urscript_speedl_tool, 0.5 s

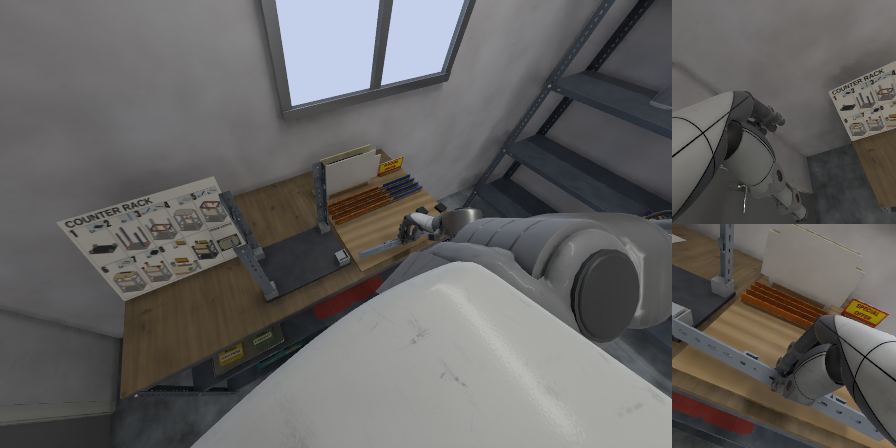R 242 675 437, -24 97 -10, -42 -1 91, 0, tips 17 43 134, 24 57 136, 6 56 135, -11 55 131. L -652 156 -9, 0 100 0, 67 0 -74, 104, tips 9 10 133, 25 -112 135, 7 -113 135, -11 -113 131. Base. Head -42 53. Camera 1590, 0 80 60, 100 0 0

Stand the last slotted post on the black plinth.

speedl(in_tool([0.030, 0.002, -0.061, -0.26, -0.40, -0.15]), a=5) # right
rq_move(255) # right
set_thumb([0.000, 0.000, 0.000]) # right
set_index([0.000, 0.000, 0.000]) # right
set_middle([0.000, 0.000, 0.000]) # right
set_ring([0.000, 0.002, 0.001]) # right
speedl(in_tool([0.000, 0.000, 0.000, 0.00, 0.00, 0.00]), a=5) # left
rq_move(0) # left
set_thumb([0.000, 0.000, 0.000]) # left
set_index([0.000, 0.000, 0.000]) # left
set_middle([0.000, 0.000, 0.000]) # left
set_ring([0.000, 0.000, 0.000]) # left
set_base([0.000, 0.000, 0.000])
set_head([0.00, 0.00])
